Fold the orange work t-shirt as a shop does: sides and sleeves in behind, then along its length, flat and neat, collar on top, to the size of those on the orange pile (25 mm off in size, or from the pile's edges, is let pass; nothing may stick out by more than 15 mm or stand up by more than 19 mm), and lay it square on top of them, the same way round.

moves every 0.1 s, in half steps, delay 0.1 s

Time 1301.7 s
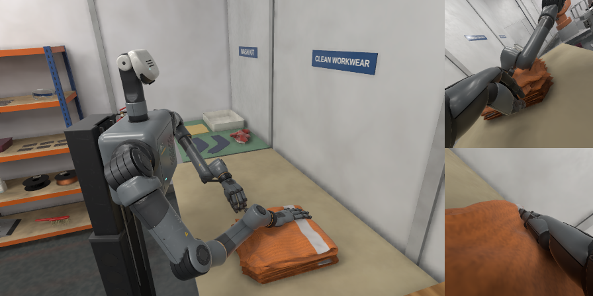C521 R556690483531594516584465542028t558603574i533643596m506653601r478644596e470635394 L505672503522590463455544578003t517463623i524443625m506443624r487443621e429596592

Ri500497502 L500506500t500514500i501486500m500486500r499491499
Rm500500501 L498508501t500515500i501485500m500485500r499489500
Rm500500501 L498510501r499489500
Rm500501500 L498510501
Ri500498503 L498510501i500499500m500499500
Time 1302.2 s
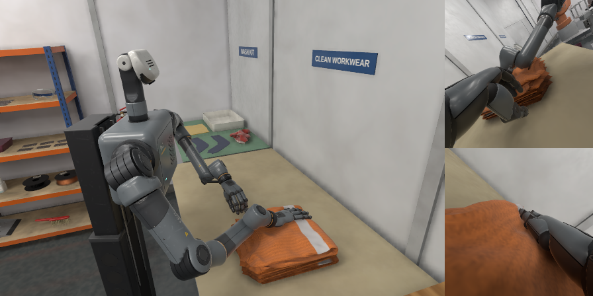C521 R556690483531594516584465542027t558603574i533642596m506652602r478644597e470635394 L504674503522590463454544578037t517480623i526426625m506426624r485429621e429597592

L498510501
L497512499498500501500
L499512498
Rt499500501 L499510498
L499510496
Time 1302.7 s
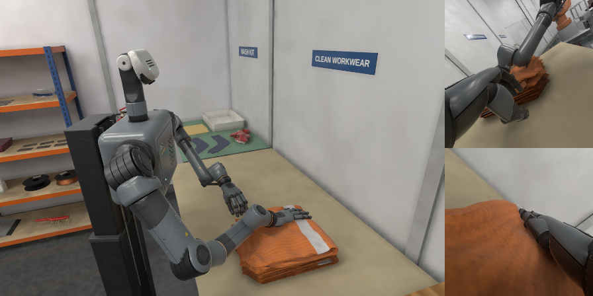C521 R556690483531594516584465542028t558603574i533643596m506653601r478644597e470635394 L504677503522590462454544577040t517482623i526425625m506425624r485425621e428599591

Rt500500501 L500508496
Rt501500500 L502506495
Ri500498502 L502504495
L501502493
L500500489
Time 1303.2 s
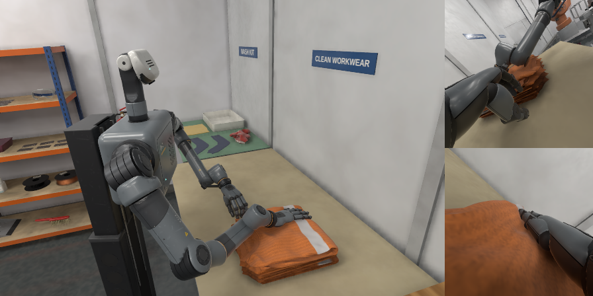C521 R556690483531594516584465542028t559603574i533642597m506653601r478644597e470635394 L504679502522590462454544577040t517482623i526425625m506425624r485425621e429601590

Rt499500500 L501500487
L502500488
L502500488
L502500488
L502500488
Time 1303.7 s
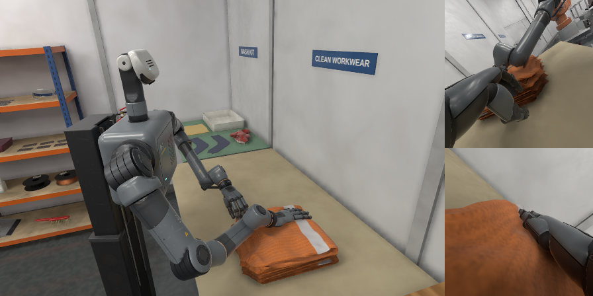C521 R556690483531594516584465542028t557603574i533642596m506653601r478644597e470635394 L504679499522590462454544577040t517482623i526425625m506425624r485425621e429603590

Rt500501499 L502500488
Ri500499502 L502500488
L501502487i500497500
L503502486
Rt500500501 L503502486i500497500
